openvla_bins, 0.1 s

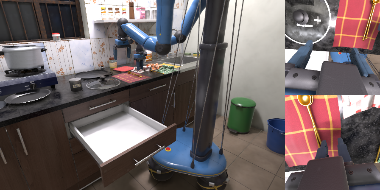R -21 -228 1435, 2 92 39, 73 -27 62, 26. L -148 -275 1212, -9 84 53, 83 -24 51, 94. Base. Camera 1182, -4 -93 -37

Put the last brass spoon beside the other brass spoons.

142 124 130 127 128 128 71 128 128 128 128 128 128 255 128 128 128
